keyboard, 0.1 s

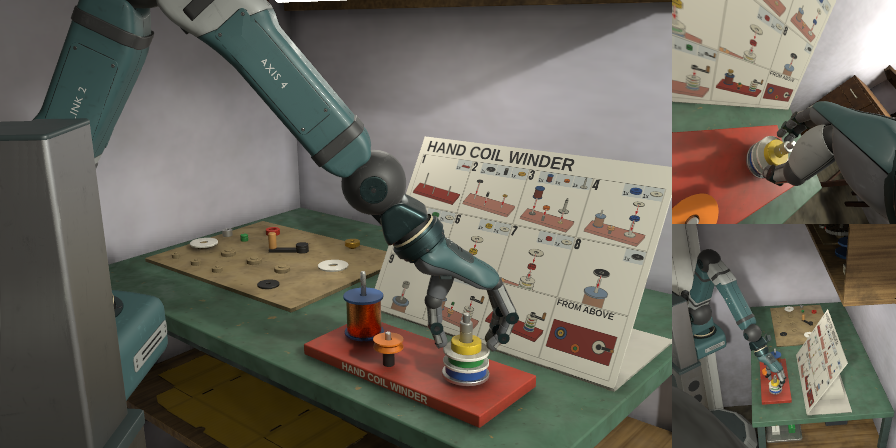R 150 416 868, 0 100 0, 100 0 -5, 47, tips 15 16 124, 24 78 125, 7 78 125. Base. Camera 495, -1 29 96, 100 4 0

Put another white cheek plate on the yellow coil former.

> r15 x1
